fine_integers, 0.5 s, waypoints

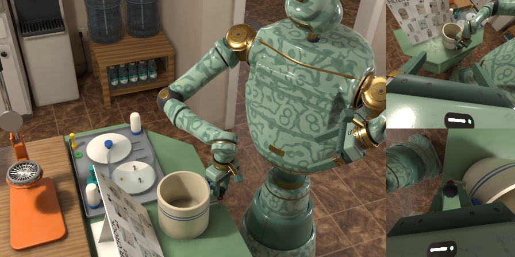R 339 -83 101, 0 -1 -100, 99 -11 0, 32. L 333 200 440, 26 -70 -66, -94 -35 0, 110. Base. Camera 1227 512 1266, -59 -48 -65, -64 77 2
33862,-8330,10079,23299,20914,-145,3171,33318,20041,44021,20576,-14302,9250,11000,0,0,0

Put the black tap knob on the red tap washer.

33790,-8350,9667,23304,20918,-149,0,33300,20021,44028,20577,-14304,9250,11000,18,-8,4
